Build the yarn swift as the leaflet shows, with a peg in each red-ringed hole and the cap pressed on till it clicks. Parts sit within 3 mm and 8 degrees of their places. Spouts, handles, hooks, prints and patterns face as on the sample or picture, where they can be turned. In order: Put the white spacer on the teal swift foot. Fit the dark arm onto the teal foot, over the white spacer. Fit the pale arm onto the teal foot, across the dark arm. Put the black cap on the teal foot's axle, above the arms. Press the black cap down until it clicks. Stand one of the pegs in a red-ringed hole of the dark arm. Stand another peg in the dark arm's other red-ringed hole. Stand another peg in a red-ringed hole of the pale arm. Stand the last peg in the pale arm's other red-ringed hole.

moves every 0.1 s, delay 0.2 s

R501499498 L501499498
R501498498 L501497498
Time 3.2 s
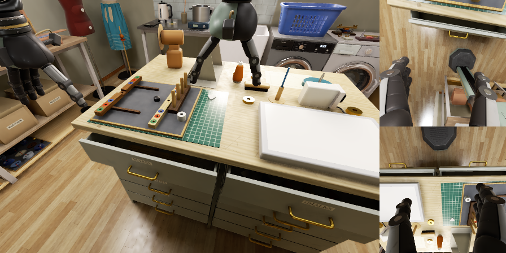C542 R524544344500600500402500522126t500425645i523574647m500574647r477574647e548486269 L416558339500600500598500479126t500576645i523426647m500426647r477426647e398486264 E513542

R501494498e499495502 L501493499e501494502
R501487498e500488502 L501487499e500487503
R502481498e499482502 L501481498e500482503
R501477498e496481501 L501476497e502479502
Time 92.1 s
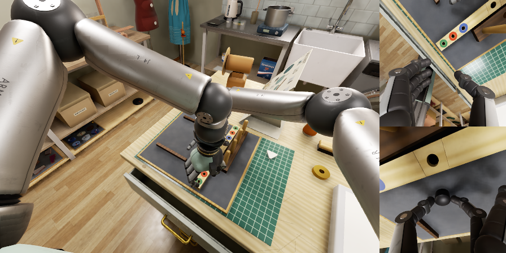C547 R524659374487598516424500435030t500475646i523603629m500523647r477603629e575555310 L516626312500600500597500524046t500533645i523469647m500469646r477469646e448521320 E508546

Rt500529486i500494505m500458476r500494505
R500493499t500531484i500494505m500455472r500494505
R501482498t500532484i500494505m500454472r500494505
R505471498t500531485i500494505r500494505e507480499
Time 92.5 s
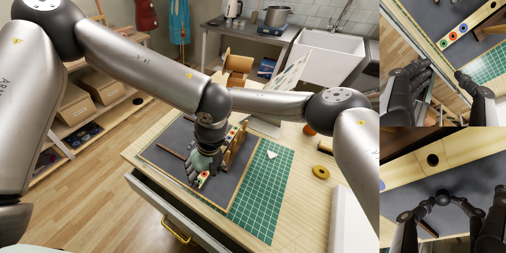C547 R524659374487598516424500435026t500478645i523598633m500521646r477598633e575555310 L516626312500600500597500524046t500533645i523469647m500469646r477469646e448521320 E508546

R510465497t500530485i500493505r500493505
R517462495i500493504r500493504 L501502503500504500500
R526462494 L504508511500510500500
R533466494500498500500i500495503r500495503 L506513517500515500500
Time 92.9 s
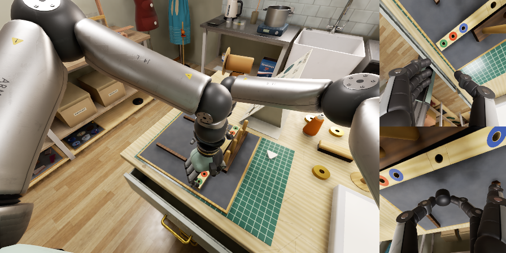C547 R527647374487598516424500435025t500478644i523591639m500521646r477591639e579548309 L516626313500600500597500523046t500533645i523469647m500469646r477469646e448521320 E508546

R537471493500493500500i500493504m500454471r500493504 L506514519500517500500
R538477493499488500500 L506513519501516500500
R538480493499485500500 L506514519501516500500
R538483493500484499500e519485487 L505514519500517500500
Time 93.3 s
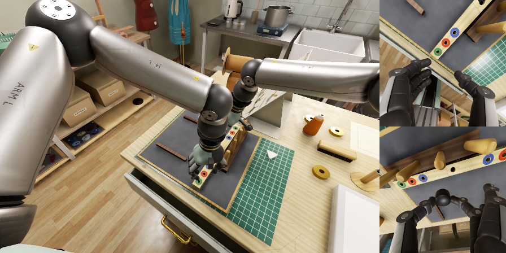C547 R542633372486598515429501430025t500478644i523583643m500521646r477583643e592538304 L518632320500600500600500501046t500533645i523469647m500469646r477469646e451524321 E508546

R538485493500483499500e515485488 L505513518500517499500
R538485493499483500500 L504513518500516499500
R538487493500483500500i500498500r500498501 L504513519501516500500
R538490493500483500500 L505513519501516500500
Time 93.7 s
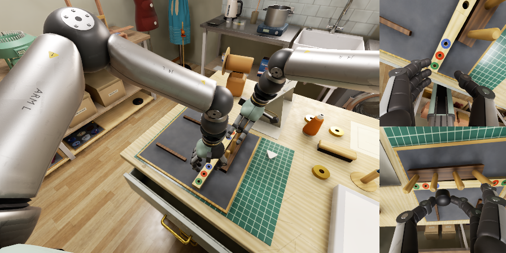C547 R559626369483598510449500414025t500478644i523581644m500521646r477581644e602531297 L520638329500600500597500475046t500533645i523469647m500469646r477469646e455527322 E508546

R538493493500484500500i500498501e511499492 L505513518500516499500
R533499494500485500500e510506495 L504512517500515499500
R524507495500487500500e506512500 L503510515501513500500
R513509496500491500500 L501507510501509500500
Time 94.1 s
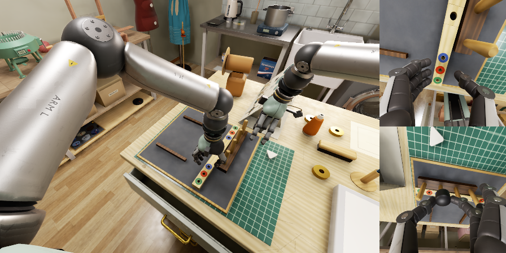C547 R576622366480598506471500404025t500478644i523579645m500521646r477579645e609528292 L523645338500600499588500453046t500533645i523469647m500469646r477469646e459530322 E508546

R505505498 L500503503
R499500499 L498500500500501499500
hold
hold
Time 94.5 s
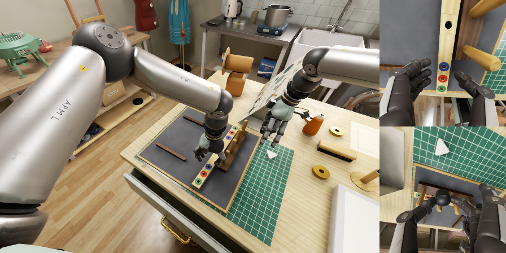C547 R581625365479598504482500402025t500478644i523578645m500521646r477579645e611531291 L524648341500600500582500443046t500533645i523469647m500469646r477469646e462532322 E508546

hold
L500499499
L501499499
R498499499
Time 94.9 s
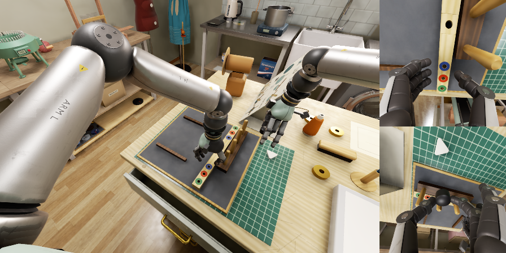C547 R581625366480598504482500402025t500478644i523578645m500521646r477579645e611531291 L524648341500600500582500443046t500533645i523469647m500469646r477469646e463532322 E508546

hold
hold
R498499498
hold
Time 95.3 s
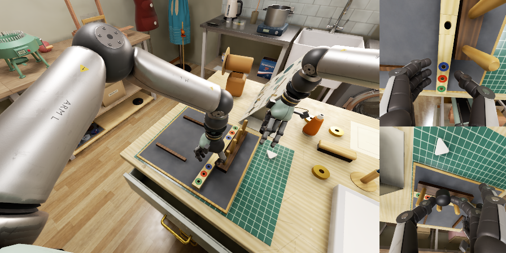C547 R581625366480598504482500402025t500478644i523578645m500521646r477579645e611531291 L524648341500600500582500443046t500533645i523469647m500469646r477469646e463532322 E508546

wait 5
L498499499
hold
L498499499
hold
hold
L498509496
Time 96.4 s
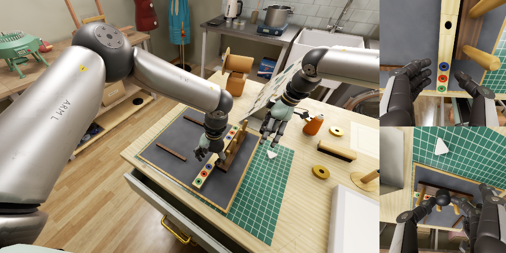C547 R581625365480598504482500402025t500478644i523578645m500521646r477579645e611531291 L524647341500600500582500443046t500533645i523469647m500469646r477469646e463532322 E508546

L498519495
L499523496
L499523497500501500500
L499519498e503521503
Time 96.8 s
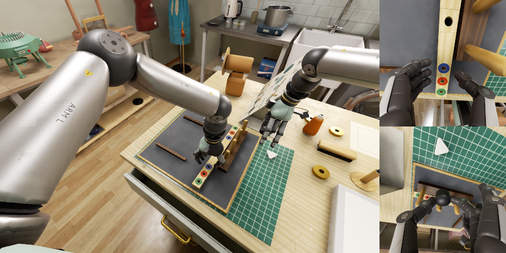C547 R581625366480598504482500402025t500478644i523578645m500521646r477579645e611531291 L524653340500600500582500443046t500533645i523469647m500469646r477469646e463534323 E508546

L499513499e500519503
L498507498
hold
hold
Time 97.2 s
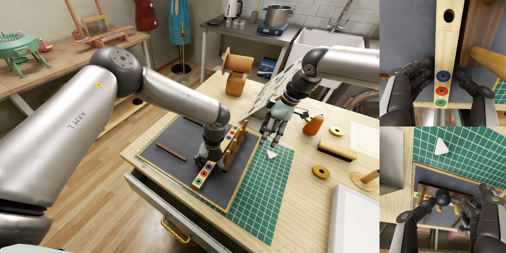C547 R581625365480598504482500402025t500478644i523578645m500521646r477579645e611531291 L524661340500600499582500442046t500533645i523469647m500469646r477469646e464542324 E508546

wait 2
Lt500497500i500503500m500503500r500503500
Lt500496500i500505500m500504500r500505500
Lt500496500m500504500
Lt500496500i500505500m500504500r500505500
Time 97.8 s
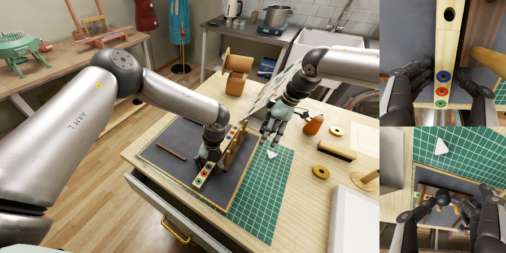C547 R581625365480598504482500402025t500478644i523578645m500521646r477579645e611531291 L524661340500600500582500442045t500532645i523469647m500470646r477469646e464543324 E508546

Lt500496500i500505500m500504500r500505500
Lt500496500i500505500m500504500
Lt500496500i500505500m500504500r500504500
Lt500501500i500501500m500504500r500500501
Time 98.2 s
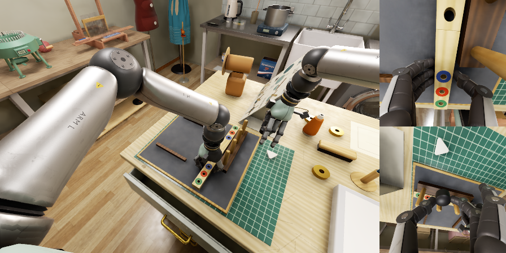C547 R581625365480598504482500402025t500478644i523578645m500521646r477579645e611531291 L524661340500600500582500442036t500528645i523475646m500475646r477475646e464543324 E508546

Lt500495499i500503500m500502500r500502500
L499499499t500482494i500509497m500507498r500509497
Lt500471488i500515495m500513496r500515495
Lt500469485i500517494m500516494r500517494
L496499501t500469486i500518494m500517494r500518494
L492499504
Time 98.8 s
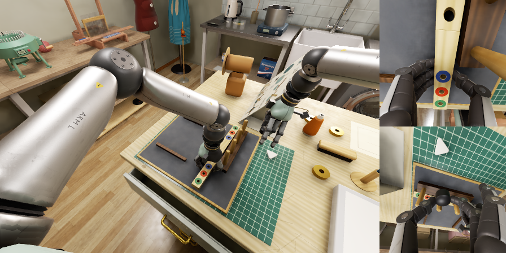C547 R581625365480598504482500402025t500478644i523578645m500521646r477579645e611531291 L524661340500600500582500442030t500525644i523478647m500477646r477477646e464543324 E508546

L487498507
L483498509
L484499509
L487499507e492504502
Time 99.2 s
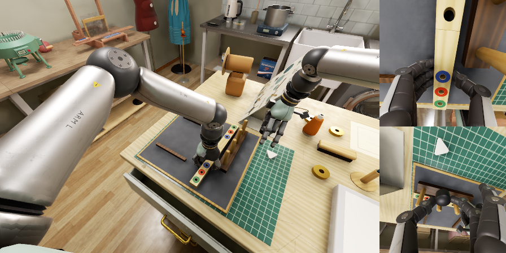C547 R581625365480598504482500402025t500478644i523578645m500521646r477579645e611531291 L521661342500600500582500442029t500524644i523478647m500478646r477477646e462542324 E508546

L491498504e493506502
hold
hold
hold
